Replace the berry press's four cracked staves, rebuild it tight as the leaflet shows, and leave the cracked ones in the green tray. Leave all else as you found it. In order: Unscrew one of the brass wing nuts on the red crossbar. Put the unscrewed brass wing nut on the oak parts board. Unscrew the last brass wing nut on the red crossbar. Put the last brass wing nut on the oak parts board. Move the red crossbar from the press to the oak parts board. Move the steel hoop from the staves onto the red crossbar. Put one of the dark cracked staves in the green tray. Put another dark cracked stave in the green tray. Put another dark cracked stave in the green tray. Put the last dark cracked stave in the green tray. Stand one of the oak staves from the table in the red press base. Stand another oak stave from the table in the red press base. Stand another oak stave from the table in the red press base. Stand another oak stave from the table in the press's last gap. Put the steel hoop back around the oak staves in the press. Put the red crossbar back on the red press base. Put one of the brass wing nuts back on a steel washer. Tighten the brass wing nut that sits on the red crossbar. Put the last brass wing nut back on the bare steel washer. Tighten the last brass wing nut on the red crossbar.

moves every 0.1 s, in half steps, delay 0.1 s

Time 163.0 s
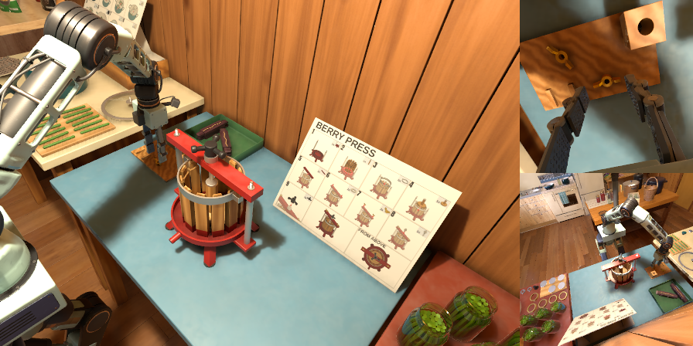C541 R429680478500600500573500431056e427560406

R500530500
R500516500
hold
hold
R500500500500500500474
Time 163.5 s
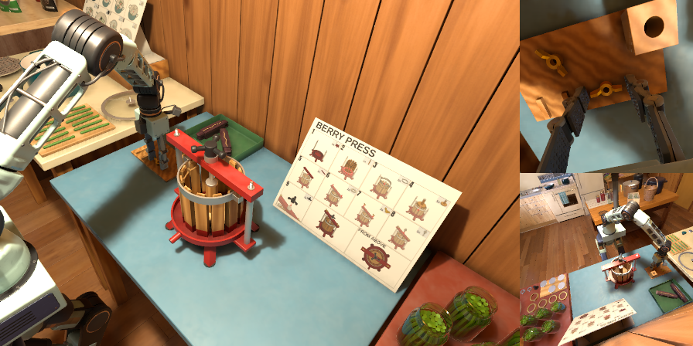C541 R429687478500600500573500431056e427564408

hold
hold
hold
hold
hold
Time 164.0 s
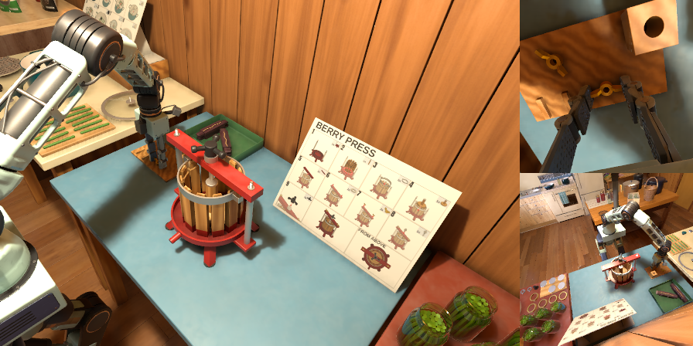C541 R429687478500600500573500431042e427564408

hold
hold
R500474500
R502446498500502500500
R512424485500508500500
R519412470498520500500
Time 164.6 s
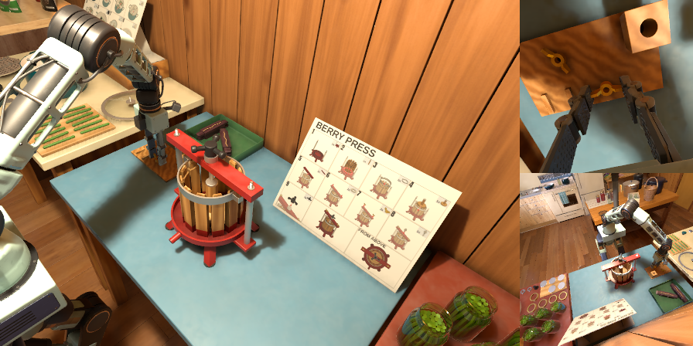C541 R429681478500600500572500431042e427560406

R524402456498548500500
R527398448498574500500e482432438
R526398442496584502500
R524398440496588502500
R524398440496588500500
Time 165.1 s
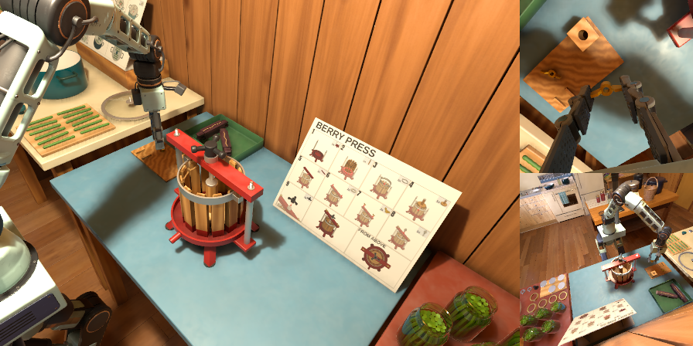C541 R436654466500600500529500404042e422542390

R528398439496582500500
R534404437496554500500
R543408436498526500500
R553418435500506500500
R563432436500494500500
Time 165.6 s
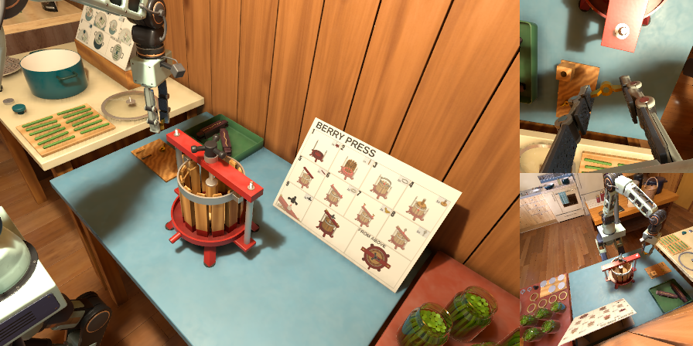C541 R444627449500600500471500404042e412528372

R559456450500490500500
R546480466500492500500
R524496482498494500500
R507500495
hold
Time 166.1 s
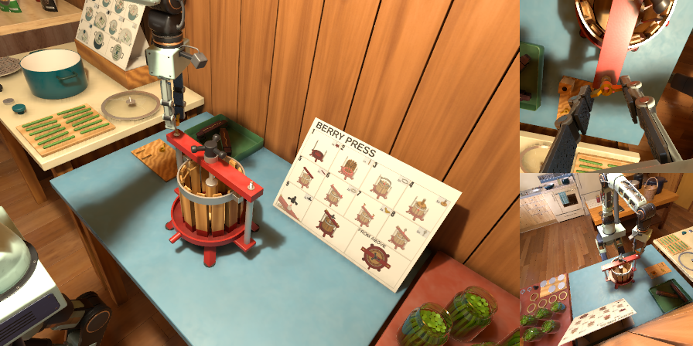C541 R457617437500600500477500403042e412525365

hold
R500504502
R498506502
R498514502
R500518500
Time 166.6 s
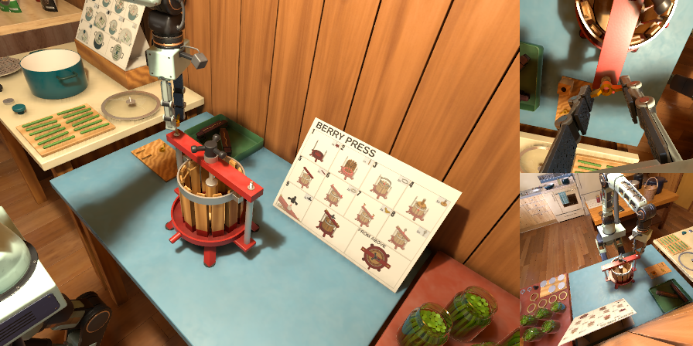C541 R457617437500600500477500403042e412526365

R500520500
R500518500
R500512500
hold
hold
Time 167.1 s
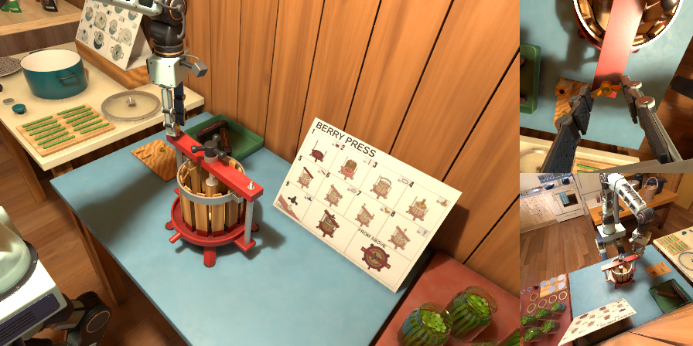C541 R457622437500600500477500403042e413526366

hold
R500506500500506500500
R500512500500514500500
R500508500500536500500
R500504500500558500500
